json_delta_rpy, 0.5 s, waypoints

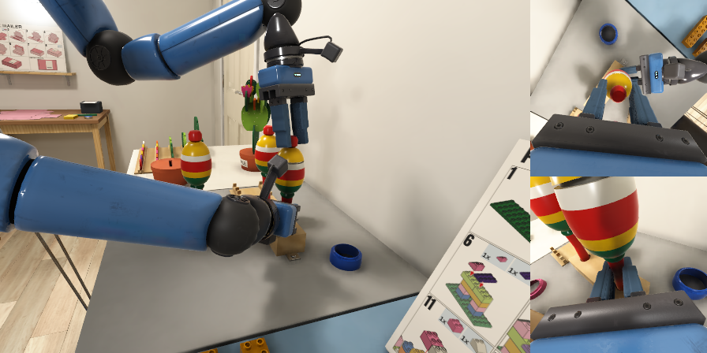R 562 -51 79, 65 69 -31, 73 -69 0, 18. L 563 -54 223, 10 -20 -98, -89 -45 0, 38. Base. Camera 347 -535 339, 31 89 -34, 95 -31 4

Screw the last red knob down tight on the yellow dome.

{"right": {"position": {"x": -0.3, "y": 0.4, "z": -0.1}, "rotation": {"roll": 0.1, "pitch": 0.1, "yaw": 0.0}, "grip": 0.00}, "left": {"position": {"x": -0.7, "y": 1.3, "z": 0.3}, "rotation": {"roll": 11.1, "pitch": 5.3, "yaw": 0.5}, "grip": 0.00}}
